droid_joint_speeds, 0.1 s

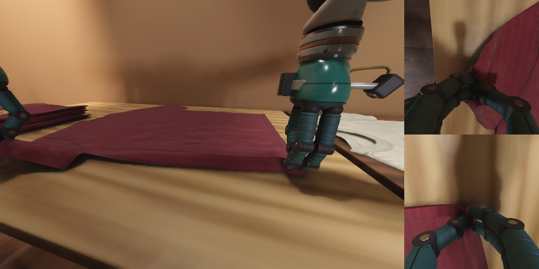R joints 109 54 -81 116 -87 81 86, 414 -78 28, -6 0 -100, -100 1 6, 0, tips 0 -8 145, 12 4 147, -12 6 147. L joints 131 129 -116 136 -88 80 32, 296 422 52, -2 1 -100, 100 0 -2, 0, tips 0 8 145, 12 -2 146, -12 -5 146. Torso joints 389. Base. Head 15 22. Camera 186 24 151, 90 24 -37, 26 -97 0

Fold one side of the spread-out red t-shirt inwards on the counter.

[0.02, -0.01, 0.05, -0.16, 0.21, 0.08, -0.18, 1.00, 0.000, 0.000, 0.000, 0.000, 0.000, 0.000, 0.000, 0.000, 0.000, 0.12, -0.07, 0.21, -0.10, 0.22, 0.23, 0.00, 1.00, 0.000, 0.000, 0.000, 0.000, 0.000, 0.000, 0.000, 0.000, 0.000, 0.000, 0.000, 0.000, 0.00, 0.00, 0.00]
